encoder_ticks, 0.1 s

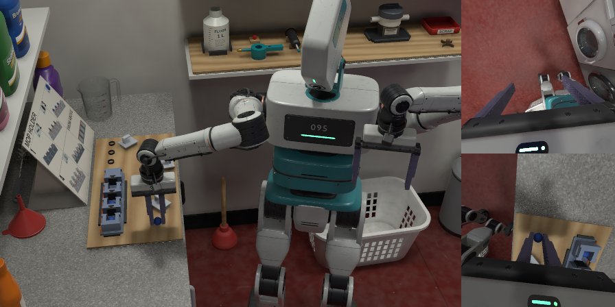R joints 113 -16 111 114 74 69 71, 347 -456 51, 0 0 -100, 31 -95 0, 23. L joints 145 44 -106 112 -46 98 -114, 326 181 282, 0 0 -100, 0 -100 0, 128. Torso joints 383. Base. Camera 1597 22 1312, -78 -15 -61, -19 98 -1
3339,1868,3308,3342,2888,2834,2857,23,3696,2552,839,3328,1525,3159,747,128,383,0,0,2048

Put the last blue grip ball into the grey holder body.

3368,1918,3268,3329,2841,2852,2823,0,3696,2551,839,3329,1525,3158,748,128,384,0,0,2048
